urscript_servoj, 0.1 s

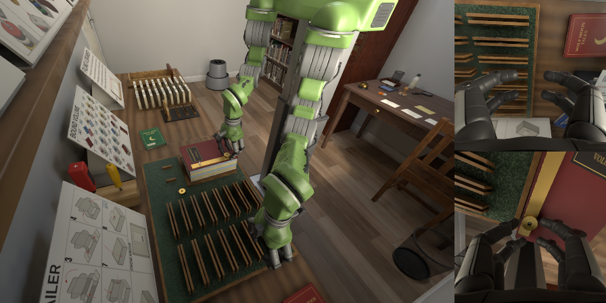R joints -51 -16 97 24 47 -131 166, 353 135 116, 0 0 -100, 38 -93 0, 33, tips 19 -25 147, 18 24 147, -18 17 145, -18 -15 145. L joints 44 8 72 30 125 141 -8, 437 546 142, 0 1 -100, -1 100 1, 36, tips 18 27 131, 18 -26 131, -18 -26 130, -18 26 131. Torso joints 720. Base. Camera 655 717 695, -33 -67 -66, -91 40 5
servoj([-0.8854, -0.2875, 1.6843, 0.4113, 0.8252, -2.2790, 2.8949]) # right
rq_move(189) # right
set_thumb([0.019, -0.025, 0.147]) # right
set_index([0.018, 0.024, 0.147]) # right
set_middle([-0.018, 0.017, 0.145]) # right
set_ring([-0.018, -0.015, 0.145]) # right
servoj([0.7668, 0.1355, 1.2577, 0.5225, 2.1778, 2.4549, -0.1453]) # left
rq_move(181) # left
set_thumb([0.018, 0.027, 0.131]) # left
set_index([0.018, -0.026, 0.131]) # left
set_middle([-0.018, -0.026, 0.130]) # left
set_ring([-0.018, 0.026, 0.131]) # left
set_torso([0.720])
set_base([0.000, 0.000, 0.0000])

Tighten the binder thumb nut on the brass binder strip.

servoj([-0.8858, -0.2928, 1.6850, 0.4240, 0.8296, -2.2865, 2.8914]) # right
rq_move(186) # right
set_thumb([0.019, -0.025, 0.146]) # right
set_index([0.018, 0.025, 0.147]) # right
set_middle([-0.018, 0.024, 0.146]) # right
set_ring([-0.018, -0.023, 0.146]) # right
servoj([0.7668, 0.1357, 1.2667, 0.5136, 2.1773, 2.4555, -0.1458]) # left
rq_move(182) # left
set_thumb([0.018, 0.026, 0.131]) # left
set_index([0.018, -0.027, 0.131]) # left
set_torso([0.718])
set_base([0.000, 0.000, -0.0001])
